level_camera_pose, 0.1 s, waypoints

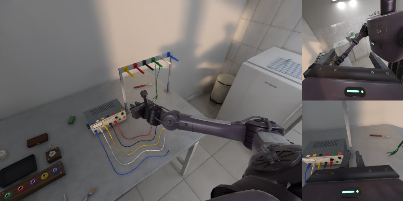R -89 555 551, -51 44 74, 82 0 57, 18. L -281 195 77, 96 7 28, 24 36 -90, 110. Camera 686, 0 69 73, 100 0 0
R478639388449544574582500557018 L430549269596507528524536410110

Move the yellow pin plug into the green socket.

R468641378452554569582500557018
